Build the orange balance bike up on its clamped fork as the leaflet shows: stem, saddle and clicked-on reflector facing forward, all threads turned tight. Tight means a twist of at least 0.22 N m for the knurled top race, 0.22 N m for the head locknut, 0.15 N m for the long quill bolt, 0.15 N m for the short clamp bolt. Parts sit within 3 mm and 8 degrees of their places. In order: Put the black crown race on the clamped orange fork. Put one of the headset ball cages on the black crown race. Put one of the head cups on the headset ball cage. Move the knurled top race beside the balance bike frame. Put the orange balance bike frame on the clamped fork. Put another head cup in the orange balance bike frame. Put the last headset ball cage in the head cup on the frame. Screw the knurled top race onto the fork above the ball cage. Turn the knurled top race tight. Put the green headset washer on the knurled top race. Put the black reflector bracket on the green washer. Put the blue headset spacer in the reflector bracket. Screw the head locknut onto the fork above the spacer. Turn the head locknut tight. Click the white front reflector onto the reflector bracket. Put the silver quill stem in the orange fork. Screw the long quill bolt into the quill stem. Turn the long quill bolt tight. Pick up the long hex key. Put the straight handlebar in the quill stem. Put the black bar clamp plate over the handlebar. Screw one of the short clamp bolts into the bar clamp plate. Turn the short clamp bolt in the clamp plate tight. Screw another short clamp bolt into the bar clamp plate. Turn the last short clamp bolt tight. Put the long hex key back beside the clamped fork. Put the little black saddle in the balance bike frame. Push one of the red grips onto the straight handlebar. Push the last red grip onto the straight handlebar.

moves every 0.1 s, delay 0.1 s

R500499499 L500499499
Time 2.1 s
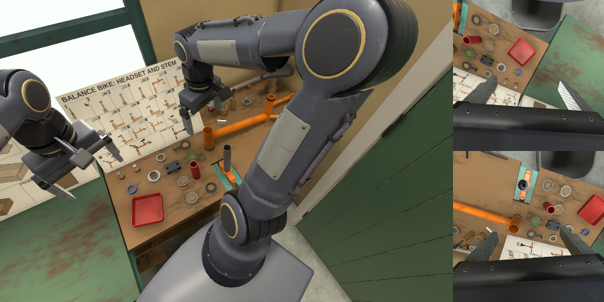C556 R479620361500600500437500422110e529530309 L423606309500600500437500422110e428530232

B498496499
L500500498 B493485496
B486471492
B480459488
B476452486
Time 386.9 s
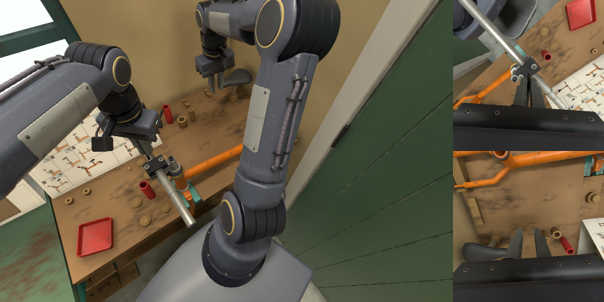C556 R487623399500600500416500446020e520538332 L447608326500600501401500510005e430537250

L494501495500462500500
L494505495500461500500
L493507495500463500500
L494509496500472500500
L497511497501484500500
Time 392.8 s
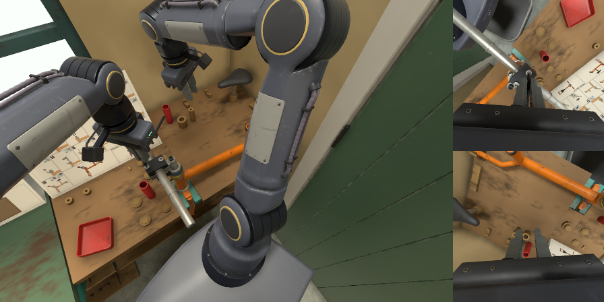C556 R468611379514598514465518408020e519534324 L444612325502600501404502528005e427537249

R469481472509464494500 L477481504495487476500
R471482474510463495500 L477481505496484471500
R474484477510464497500 L479480505498483469500
R475484478511464498500 L479481505499483468500
R474485478511464500500 L478487506501484471500
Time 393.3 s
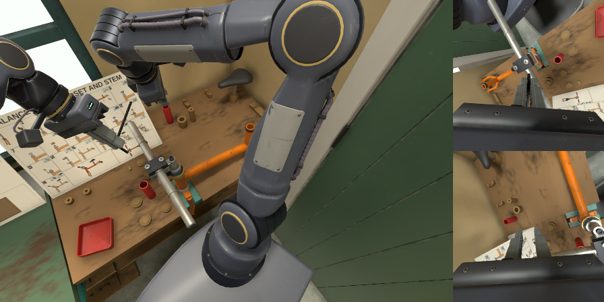C556 R452602366505592539531536412020e522532318 L432601328548587501413548502005e412543249

R473485477511464501500 L476493507502486474500
R473485477511465503500 L480499505502490481500
R473485477510465505500 L486502503501494489500
R473484476509464506500 L494502501501497495500
R473484475509464507500 L499500500
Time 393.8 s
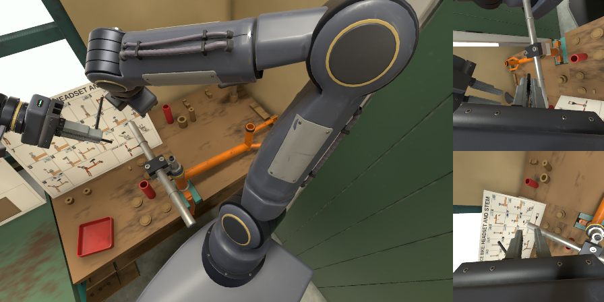C556 R437594354470582549575552459020e530531310 L422600331575565514437576488005e397552247

R473485474509464508500
R474487474508466507500
R480496480505475506500 L500500499500500500500
R487505486503484505500
R494505493501492503500
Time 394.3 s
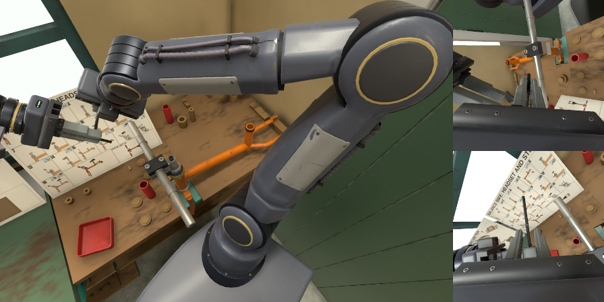C556 R424590342437570533577563511020e536532305 L421600331575564515437577488005e397552247

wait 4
R501500499 L501499499
hold
R501500499
L501499499
hold
hold
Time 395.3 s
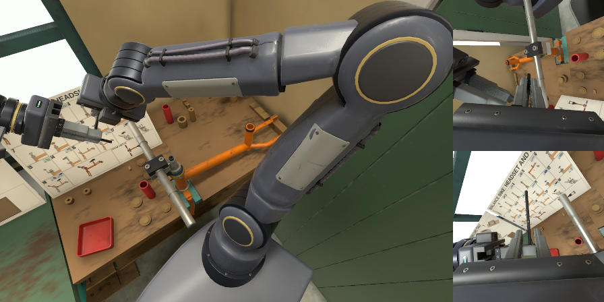C556 R423591341434569530575565515020e536532305 L422600331575564515437577488005e397552247

R496504501
R491509503
R489512504
R489511503
R491509502501500500500 L501499499
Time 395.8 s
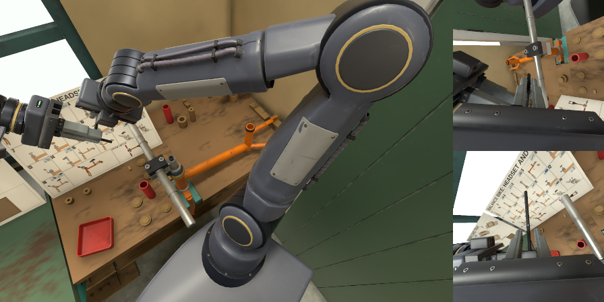C556 R420594343434569530575565515020e532531308 L422600331575564515437577488005e397552247

R493507502
R496504501
hold
hold
R501499499500500500480
hold
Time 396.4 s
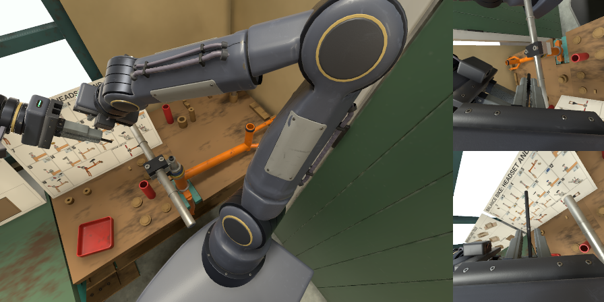C556 R417598344434569530575564515020e528531312 L422600332575564515437577488005e397552247

R501499499
hold
hold
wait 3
L500500499500500500510
hold
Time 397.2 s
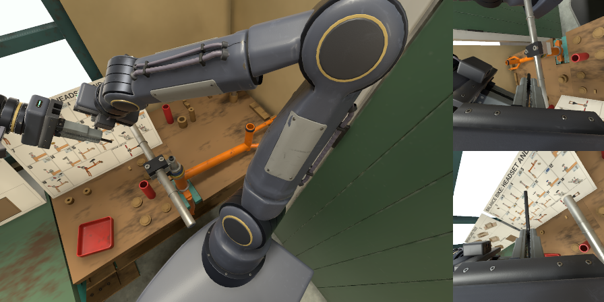C556 R417598344435569530575564515006e528531312 L422600332575564515437577488005e397552247

hold
L501499499
hold
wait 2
R507502500500501499500 L492492497
R513505502500505499500 L482484494
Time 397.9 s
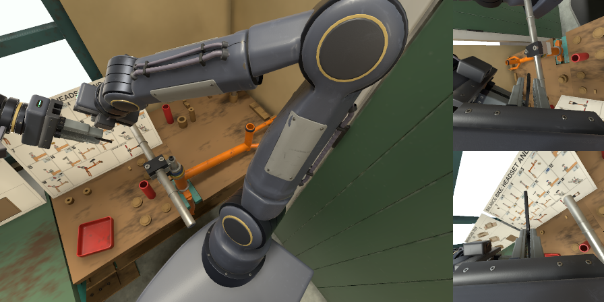C556 R417598344435569530575564515006e528531312 L422600332575564515437577488015e397552247

R517503502499515498500 L476481488499499504500
R520500502498525496500 L472482482498498508500
R522501503498532495500 L470493474496496516500
R523507503498536495500 L468509468493493526500
R523510503497538496500 L469521466491492533500
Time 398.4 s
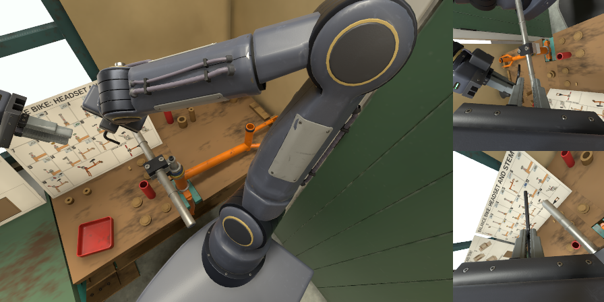C556 R426600346452574547579560487006e529531311 L408593324566574515428567483015e398548242

R524511502497538496500 L469527466489492535500
R525513500496538495500 L469527466489492532500
R525513499496538494500 L470523466490493528500
R525513498495539495500 L475517471492495521500
R525513496495538496500 L484510480494497513500
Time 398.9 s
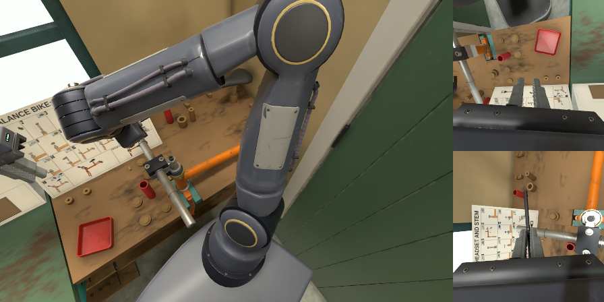C556 R439606347498579561555552435006e513532320 L391606307513599505408514463015e410536230

R525513496495538496500e474507514 L492504489497499507500
R524512495495538497500e479508514 L498501495
R523512495495538499500
R522512494495538500500
R521512493495537501500
